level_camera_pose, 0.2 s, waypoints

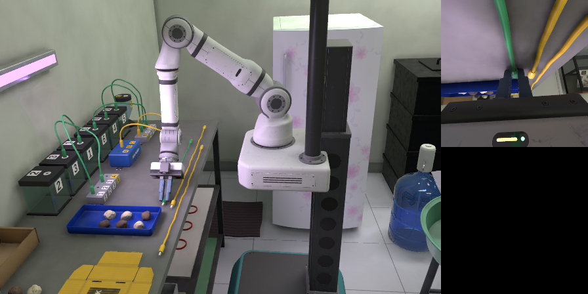R -227 702 1168, -9 70 -71, 99 1 -12, 11. Base. Camera 1518, -2 41 91, 100 5 0
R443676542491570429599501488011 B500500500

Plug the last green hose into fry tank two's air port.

R444673541492571430599502490000
